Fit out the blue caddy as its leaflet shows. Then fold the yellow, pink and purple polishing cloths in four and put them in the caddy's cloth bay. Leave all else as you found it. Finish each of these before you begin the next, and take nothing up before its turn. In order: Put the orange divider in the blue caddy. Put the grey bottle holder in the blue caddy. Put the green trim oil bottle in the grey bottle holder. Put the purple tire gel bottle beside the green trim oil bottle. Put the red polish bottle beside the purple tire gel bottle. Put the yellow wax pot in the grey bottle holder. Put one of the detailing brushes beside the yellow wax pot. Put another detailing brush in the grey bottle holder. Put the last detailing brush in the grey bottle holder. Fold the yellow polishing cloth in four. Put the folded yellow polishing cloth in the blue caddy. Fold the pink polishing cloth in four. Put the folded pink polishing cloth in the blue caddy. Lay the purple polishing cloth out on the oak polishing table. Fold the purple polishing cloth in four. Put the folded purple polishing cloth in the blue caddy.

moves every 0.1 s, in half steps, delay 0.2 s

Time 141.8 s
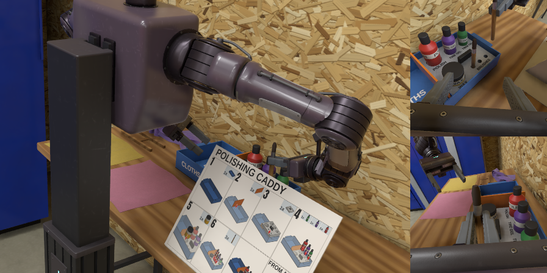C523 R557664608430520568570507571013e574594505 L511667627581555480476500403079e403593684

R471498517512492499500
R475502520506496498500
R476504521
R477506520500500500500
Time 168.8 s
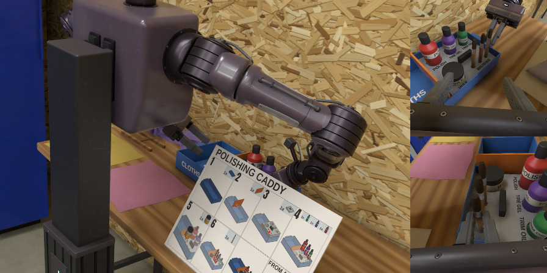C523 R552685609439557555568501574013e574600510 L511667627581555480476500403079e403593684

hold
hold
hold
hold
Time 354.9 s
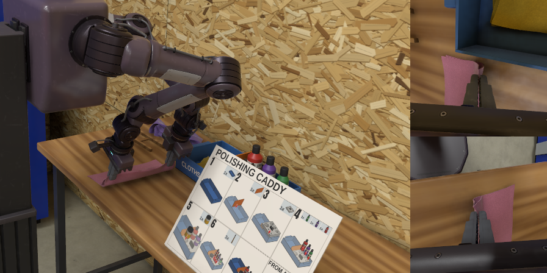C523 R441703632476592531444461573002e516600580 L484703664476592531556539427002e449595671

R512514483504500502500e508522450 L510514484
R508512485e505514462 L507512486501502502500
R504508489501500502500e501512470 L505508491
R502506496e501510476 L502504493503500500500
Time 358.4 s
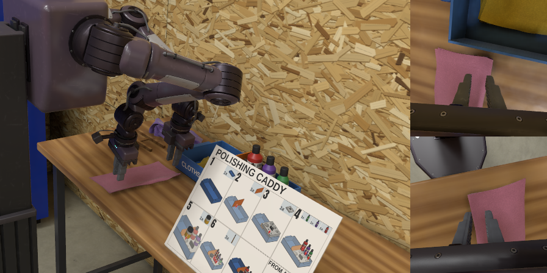C523 R447696627486598514450481584020e515601581 L485696660488598514569518430022e442590686

R511494507485524504500 L471492511494468492504
R509494508487526506500 L469494513495470491500
R509494508487526506504 L469494513495470491500
R511494507487526506500 L469494513494468492500
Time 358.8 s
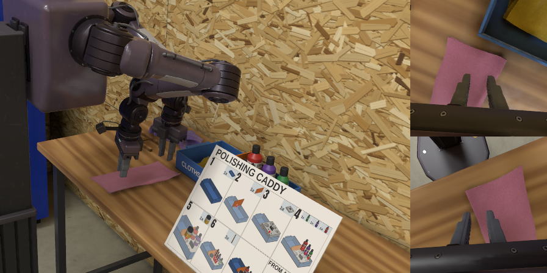C523 R449695628485599507465488593024e515601582 L479695662492599507583510444026e435590695

R510494509489526506500 L469496513495468494504
R510496509491526505500 L471496511495470494500
R512496508491528505504 L471496506495470494500
R514498507494528505500 L470496504496470495500
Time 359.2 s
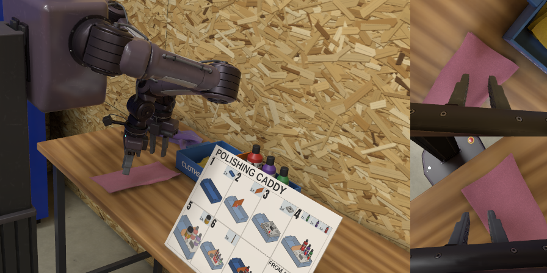C523 R451694631481598501485496599028e515602582 L473694666497600502594503466030e425590704

R515500508498530504500e506500485 L470498501497470497504
R515500508500532503500 L473500499497470500500
R516500510501532504504 L473502496497470500500
R516502510501532504500 L472502497497470500500
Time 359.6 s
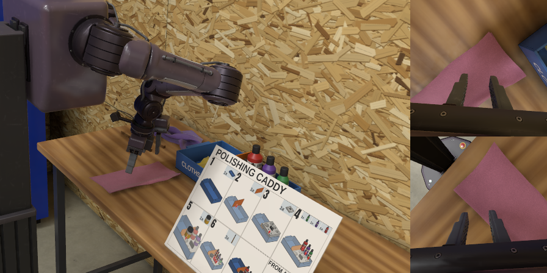C523 R455694633478597503511499599032e516602578 L466693667501600498600499492034e414592710

R516502510501532504500 L472502497497470500504
R516500510503532503500 L473500496498472501500
R516502510501532502503 L473502496498472501500
R515504511500532503500 L475504495497470500500
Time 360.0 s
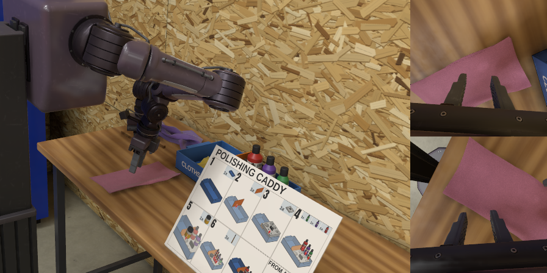C523 R459694636476597510535499594036e517604572 L460694667501600496599499515038e408594712

R513506513503534503500 L476506494497470500503
R511508514503534503500 L480508491497470500500
R511508514503532503503 L483508488499470498500
R510510515503532503500 L484510487500472500500
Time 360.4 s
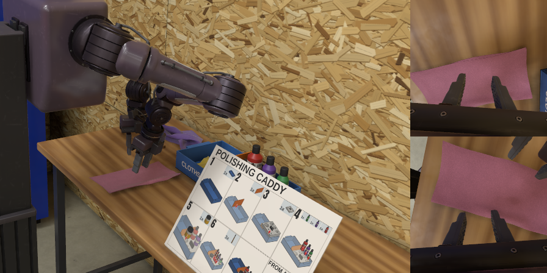C523 R462696639477596516558500581039e517607568 L455696665502600495593500537041e402597713

R507512515501530502500e497508500 L487512487500474500500
R506510513501526502500 L488510489499478498500
R506506511501520502500 L490506491499484498503
R504504507503514500500 L494504492500488500500
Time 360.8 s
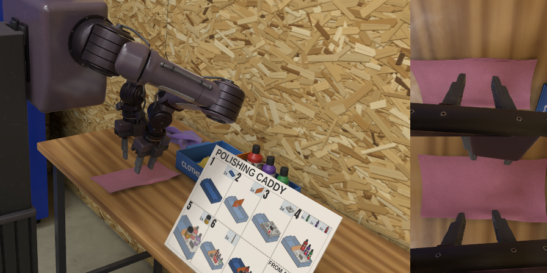C523 R465698643480595522575500566042e516609567 L452698663504600495583500555041e400600713

R501502502502508499500 L496502495500492500500
L497500497
R499500498
hold
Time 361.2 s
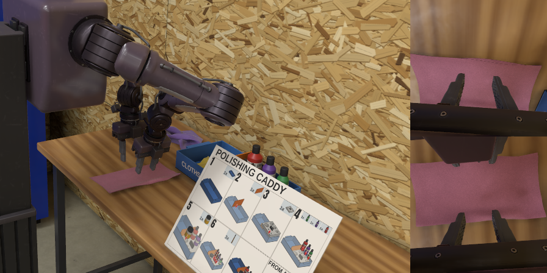C523 R465699644482595525580499560042e516610566 L451699662505600495580499560044e399600713

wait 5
R500498497 L500500497
L502500496
hold
hold
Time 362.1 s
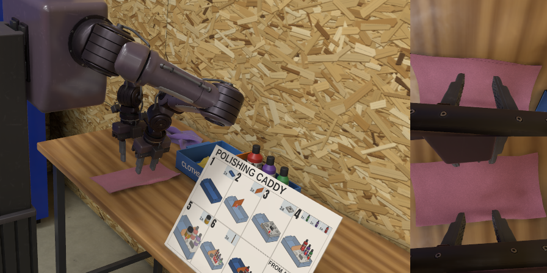C523 R465699644482595525580500561042e516610566 L451699662505600495580500560044e399601713

hold
R499506498 L496506498500498500500
R497514500 L493514498
R493520501498498501500 L492522499500496500500e502504499
R491524502497496500500 L493528498500496500500
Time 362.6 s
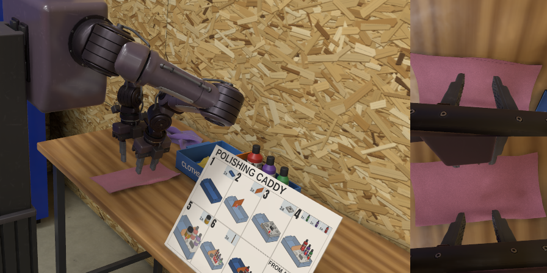C523 R465700644482595524580499561042e516611567 L451700662505600494579500561044e399602713

R494524502 L493526498
R496522501 L493522498500498500500
R497518500 L496518498
R499514498 L500514497
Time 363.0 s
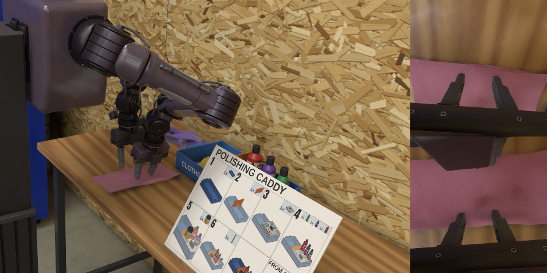C523 R464705645482596523578500562042e514614569 L450706662504600494578500562044e399604712

R500508497 L500510497
R500506497 L497506497
L499502498
hold
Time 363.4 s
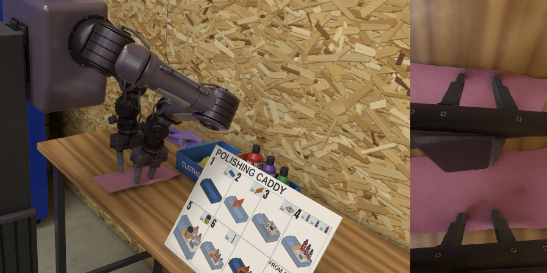C523 R464708645482596523578500562042e513615569 L450709662504600494578500563044e399605711

hold
L499498498500500500497
R499500498
L499500498
R499502498 L499502498
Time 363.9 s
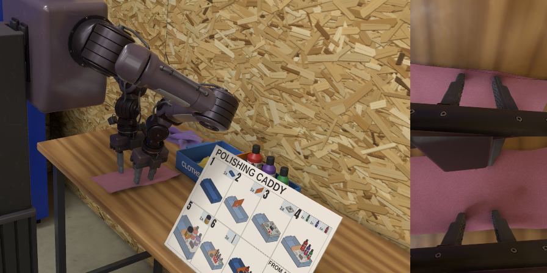C523 R464709645482596523578500562042e513615569 L450709662504600494578500563044e399605712

hold
R499500498500498500500 L499502498
R497502500
R497502500500500500493 L499502498500500500494
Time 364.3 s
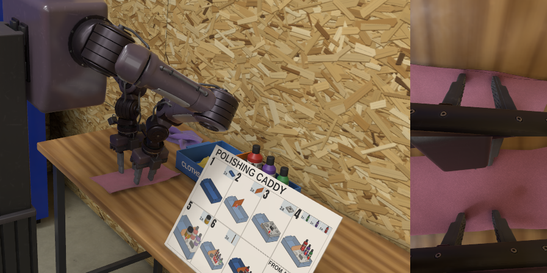C523 R464709645482596523578500562042e513615569 L450710662504600494578500563041e399605711

hold
hold
R499502498500500500504
hold
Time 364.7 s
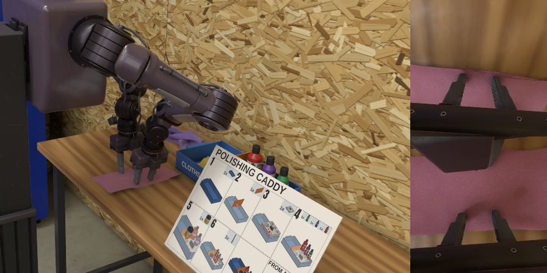C523 R464709645481596523578500562036e513615570 L450710662504600494578500563040e399605711

hold
R499502498500500500493 L499502498500500500492
hold
R499502498500500500492
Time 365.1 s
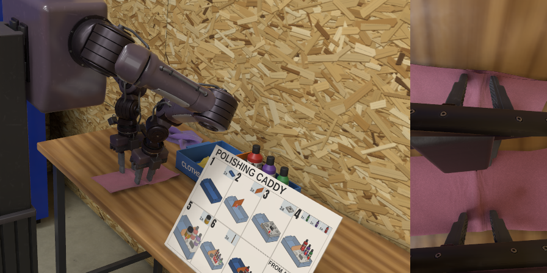C523 R464709645482596523578500562036e513615570 L450710662504600494578500563035e399605711

hold
hold
hold
R497504497500500500492 L499502498500500500493
hold
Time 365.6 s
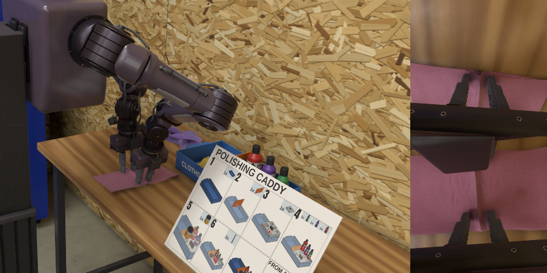C523 R464709645482596523578500562029e513615570 L450710662504600494578500563028e399605711

R499502496
hold
hold
R499504498
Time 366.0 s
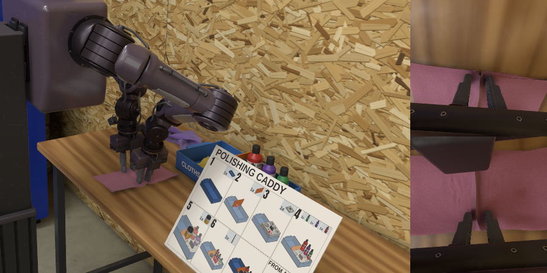C523 R464709645482596523578500562021e513615569 L450710662504600494578500563021e399605711

R499504498500500500492 L497502497500500500492
hold
hold
L499504498
R499502496500500500495 L499504498500500500494
